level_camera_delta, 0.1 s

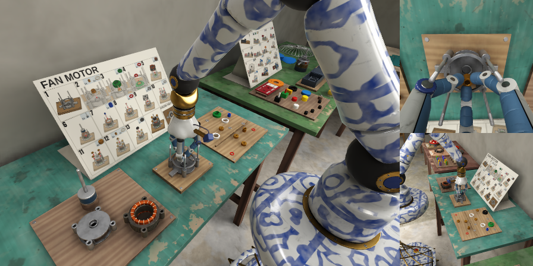R -15 484 506, 1 100 -1, -94 1 -34, 11, tips 0 -13 146, 13 7 146, -11 6 146. Base. Camera 542, 5 62 79, 100 -8 0

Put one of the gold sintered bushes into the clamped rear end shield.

R501510501500500501489t500506497i492495496m508496495 B500500500
